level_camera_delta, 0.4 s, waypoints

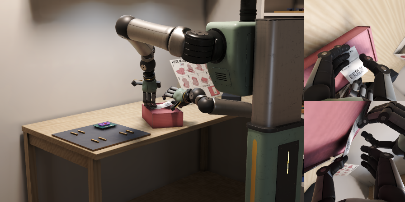R 94 444 2135, -50 23 83, -61 -78 -16, 32, tips 0 -26 145, 23 24 146, 0 24 147, -23 24 146. L -1 463 2146, 9 91 42, 27 -42 87, 24, tips 0 22 145, 23 -20 147, 0 -20 147, -23 -20 147. Base. Camera 563, 0 21 98, 100 1 0

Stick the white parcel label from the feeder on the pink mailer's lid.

R540493517500500502499t500499500i500500500m500500500r500500500 L498498499500500501508t500500500i500500500m500492502r500489503 B500500500
